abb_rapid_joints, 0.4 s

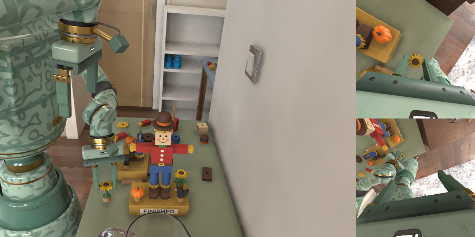R joints 125 57 -94 121 -107 126 -159, 361 -243 394, -9 0 -100, 0 -100 0, 110. L joints 42 -8 -68 87 63 -109 -135, 367 -151 74, 13 -26 -96, -90 -44 0, 38. Torso joints 339. Base. Camera 604 -717 635, -7 88 -48, 99 12 8
T_ROB_R: MoveAbsJ [124.6,57.2,-94.1,120.9,-106.6,125.5,-158.6], vmax, fine, tool0;
T_ROB_R: g_MoveTo 110.0;
T_ROB_L: MoveAbsJ [41.9,-8.1,-67.6,87.1,62.9,-109.5,-135.2], vmax, fine, tool0;
T_ROB_L: g_MoveTo 37.7;
Set_torso [339.3];
Set_base [0.0,0.0,0.0];

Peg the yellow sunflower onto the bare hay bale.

T_ROB_L: MoveAbsJ [43.0,-2.3,-64.1,100.7,73.7,-123.1,-125.6], vmax, fine, tool0;
T_ROB_L: g_MoveTo 32.3;
